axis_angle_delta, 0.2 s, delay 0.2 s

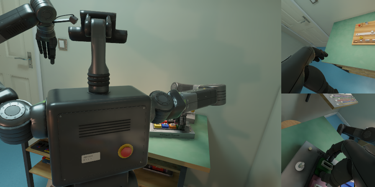R 273 -537 63, -1 -1 -100, -93 37 1, 33, tips 15 24 124, 24 71 125, 7 72 125, -10 43 56, -22 41 51. L 386 124 428, 0 0 -100, -100 0 0, 96, tips 15 12 123, 21 -106 124, 4 -106 125, -13 -107 122, -28 -104 102. Base. Camera -516 114 598, 85 -40 -34, -40 -91 9

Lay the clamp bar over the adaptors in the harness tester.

right position: 1.9 1.7 2.6; rotation: 0.01 0.01 -1.00 10.4; gripper: 3.5; thumb: 0.0 -0.2 0.0; index: 0.0 0.0 0.0; middle: 0.0 0.0 0.0; ring: 0.0 -0.2 0.7; little: 0.1 -0.2 0.6
left position: 0.0 0.0 0.0
base: 0.0 0.0 0.0
